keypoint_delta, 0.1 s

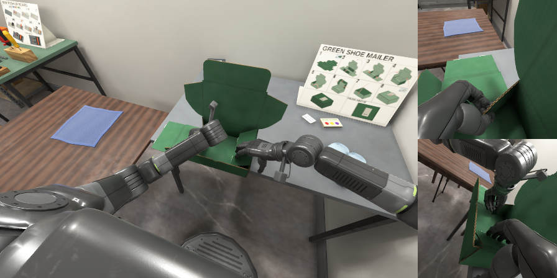R 147 559 320, -11 99 7, -79 -13 60, 85, tips 15 -3 125, 21 97 126, 4 98 125, -12 98 121, -28 96 106. L -25 588 472, 31 83 46, 95 -22 -24, 0, tips 17 -43 123, 19 -56 125, 4 -55 125, -12 -46 119, -28 -53 109. Base. Head 20 51. Camera 625, -1 79 62, 100 1 0

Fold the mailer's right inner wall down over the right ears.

R510504509499499513489499480t500500500i500500500m500498500r499499500l500501500 L500514502504502494504503494t504463477i501522490m501512494r500500500l500500500 B500500500 E501499
